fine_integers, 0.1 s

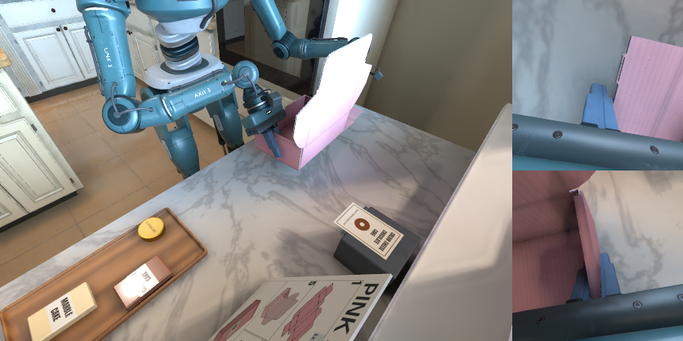R 476 -87 85, 58 1 -82, 0 -100 -1, 9. L 466 308 31, 16 -30 -94, -3 -95 30, 0. Base. Camera 777 -515 511, -48 54 -69, 74 67 1
47598,-8691,8513,-29856,-22,-9506,884,46577,30814,3070,28267,-25,2373,0,0,0,0

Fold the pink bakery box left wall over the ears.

47584,-8625,8535,-29815,-16,-9501,0,46575,30775,3074,28274,-36,2372,42,-86,-376,-1
